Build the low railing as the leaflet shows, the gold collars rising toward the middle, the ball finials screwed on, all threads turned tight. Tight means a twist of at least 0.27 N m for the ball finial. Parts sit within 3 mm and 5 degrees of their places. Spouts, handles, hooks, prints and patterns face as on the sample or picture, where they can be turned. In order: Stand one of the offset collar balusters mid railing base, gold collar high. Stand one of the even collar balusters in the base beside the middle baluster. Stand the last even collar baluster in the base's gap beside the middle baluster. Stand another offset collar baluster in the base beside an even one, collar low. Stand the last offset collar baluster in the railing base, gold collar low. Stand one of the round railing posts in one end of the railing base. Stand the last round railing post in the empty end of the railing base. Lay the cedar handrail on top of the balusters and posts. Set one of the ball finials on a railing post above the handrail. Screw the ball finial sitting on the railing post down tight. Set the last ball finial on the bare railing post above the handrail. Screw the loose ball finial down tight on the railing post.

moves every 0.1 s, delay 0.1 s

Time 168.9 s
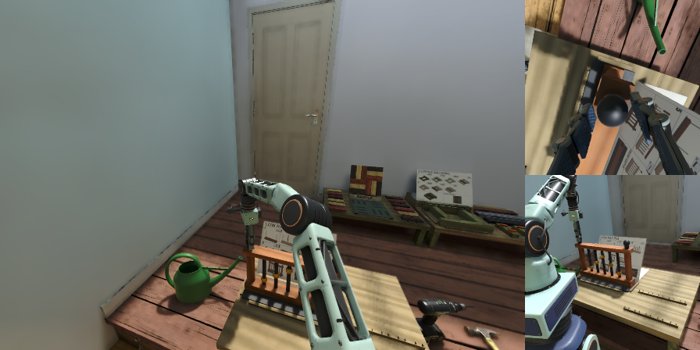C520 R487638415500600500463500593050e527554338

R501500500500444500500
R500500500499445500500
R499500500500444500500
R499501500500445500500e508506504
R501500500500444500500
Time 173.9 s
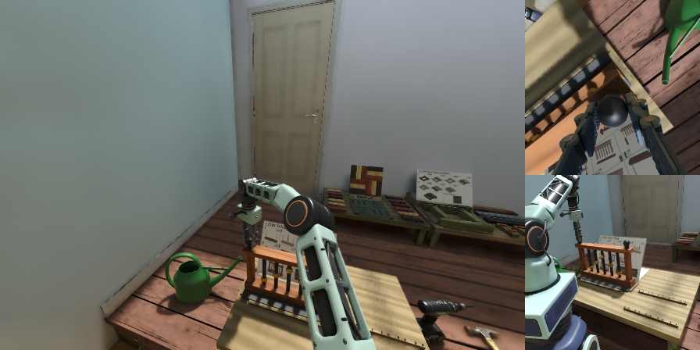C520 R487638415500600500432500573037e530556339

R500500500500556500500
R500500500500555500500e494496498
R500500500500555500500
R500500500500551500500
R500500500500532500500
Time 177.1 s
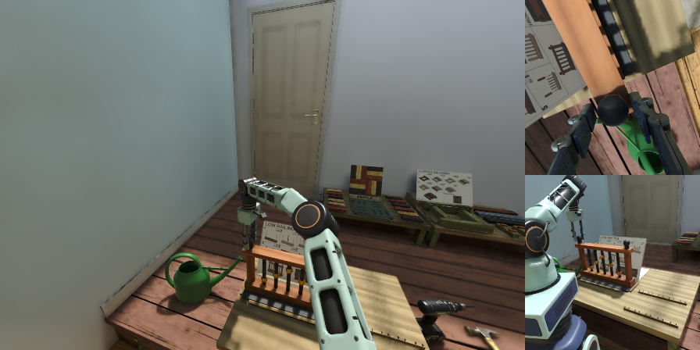C520 R487638416500600500465500406050e535562342

R501500500500446500500
R500501500500446499500e504507501
R499500500500445500500
R500500500500444500500
R500500500500444500500
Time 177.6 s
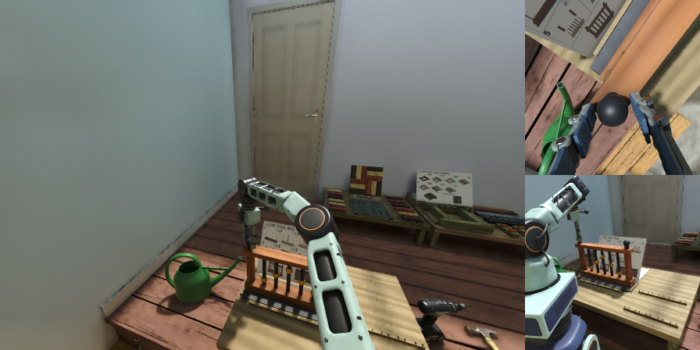C520 R487638416500600500562500422050e537566343

R500500500500448500500e503507502
R500500500500467500500
hold
R500500500
R500500500500500500460
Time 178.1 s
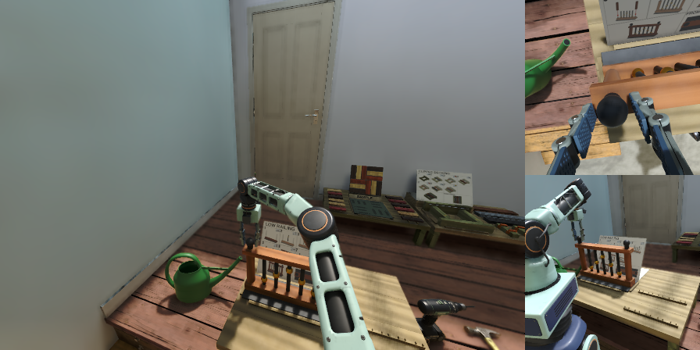C520 R487638416500600500598500481050e538568344

R500500500500500500460
R500500500500500500460
R500500500500500500460
hold
hold
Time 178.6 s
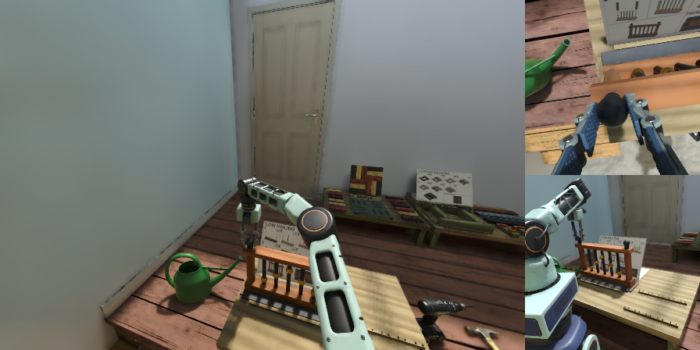C520 R488638416500600500598500481038e538568344

R500500500500504500500
R500500500500523500500
R500500500500544500500
R500500500500554500500e498496499
R500500500500556500500
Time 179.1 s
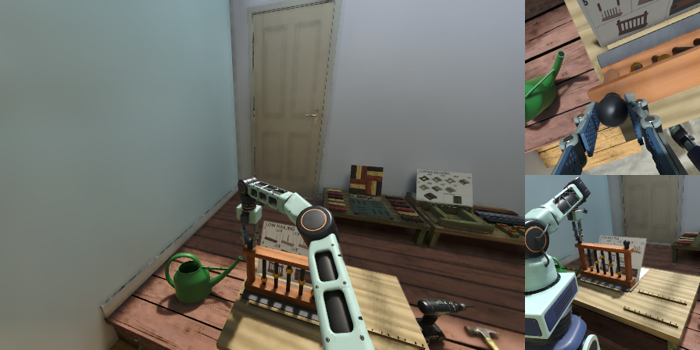C520 R487638416500600500587500450037e537566343

R500500500500555500500
R500500500500556500500
R500500500500555500500e497495498
R500500500500556500500
R500500500500556500500
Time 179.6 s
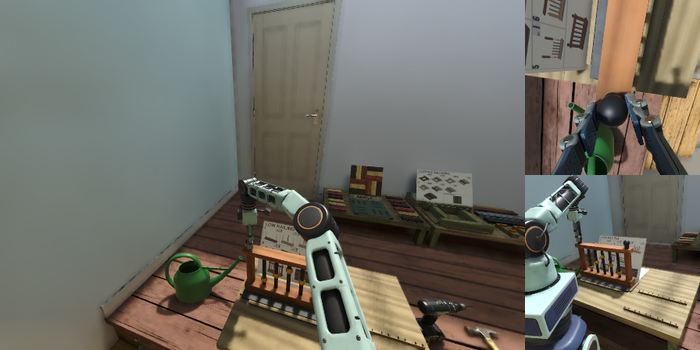C520 R488638416500600500501500400037e536563342

R500500500500555500500e496495499
R500500500500555500500
R500500501500555500500
R500500501500555500500
R500500501500556500500e495496498
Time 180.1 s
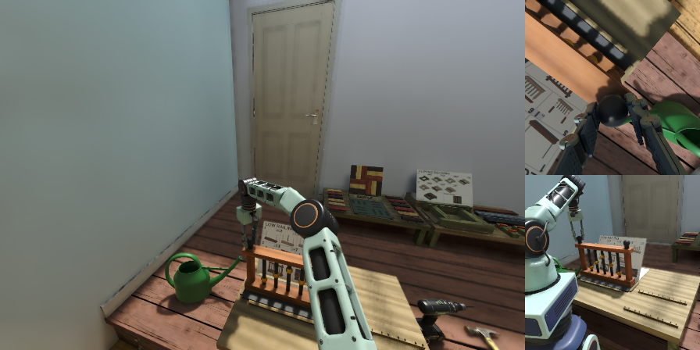C520 R487638416500600500414500449037e533560341

R500500501500556500500
R500500501500555500500
R500500501500555500500e494495498
R500500501500555500500
R500500501500556500500
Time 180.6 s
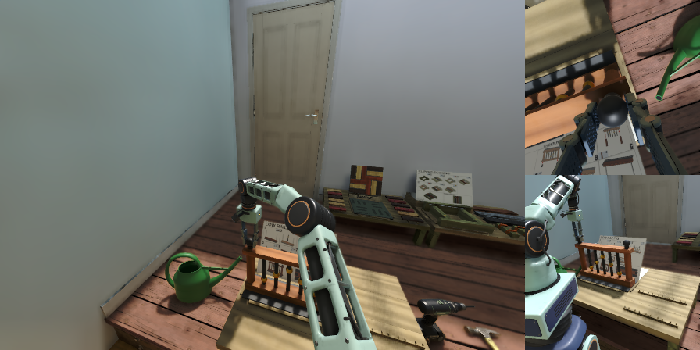C520 R488638416500600500412500548037e531557340

R500500501500555500500e494496498
R500500500500555500500
R500500500500555500500
R500500500500556500500
R500500500500551500500e494497498
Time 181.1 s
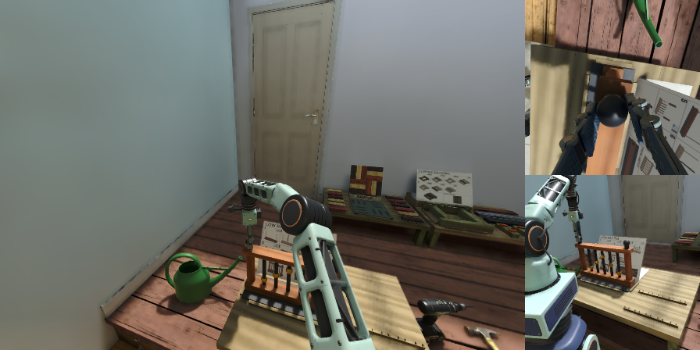C520 R487638415500600500498500600037e527554338

R500500500500533500500
hold
hold
hold
R500500500500500500513
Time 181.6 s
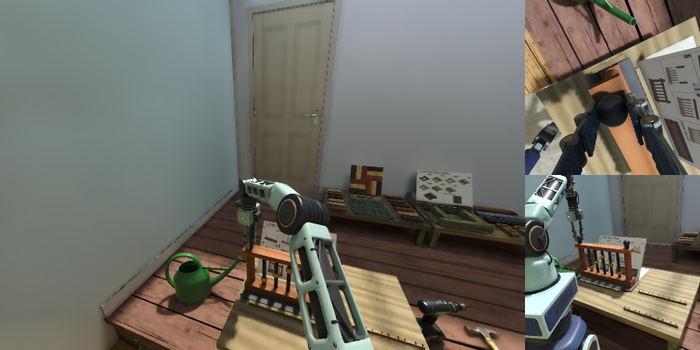C520 R487638415500600500546500589037e525553337

hold
hold
hold
R500500500500487500500
R500500500500465500500
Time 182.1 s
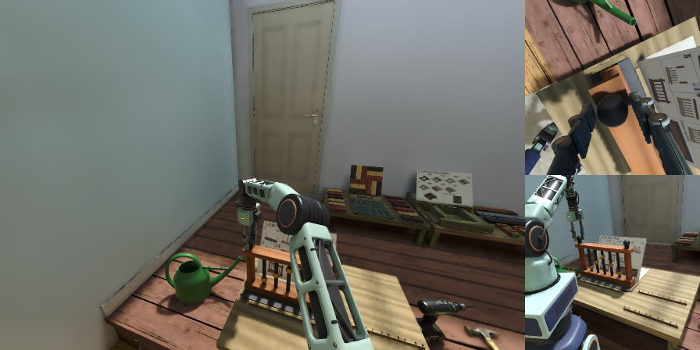C520 R487638415500600500544500590050e525553337

R500500500500451500500
R501500500500445499500
R500500500500444500500e508506504
R499500500500444500500
R501500501500444500500
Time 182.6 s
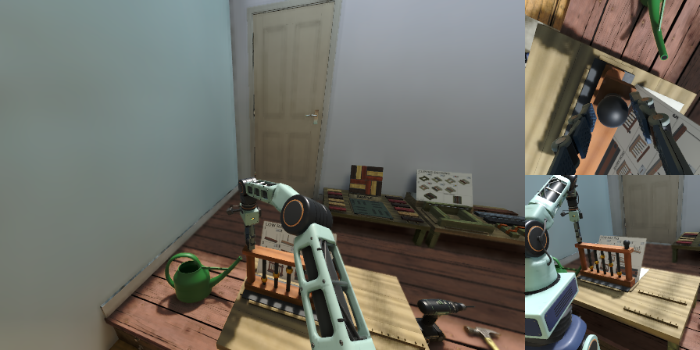C520 R487638416500600500453500589050e528555338

R500500500499444500500e507508504
R500500500500445500500
R500501500500444500500
R500500500500444500500e506508503
R500500500500446500500
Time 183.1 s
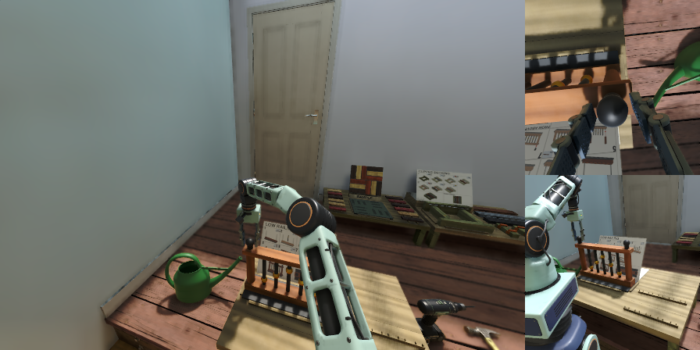C520 R487638416500600500400500504050e531558340

R500500500500445500500
R500500500500445500500
R500500500500444500500e506507503
R500500500500445500500
R500500500500445500500
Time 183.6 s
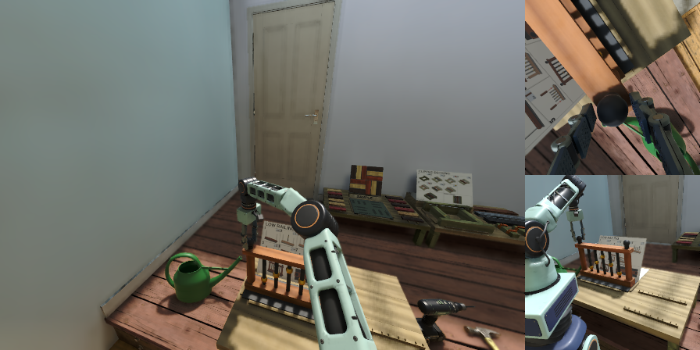C520 R487638416500600500445500416050e535561341

R500500500500444500500e505507503
R500500500500445500500
R500501501500444500500
R500500500501443500500
R500500500501443500500e505507503
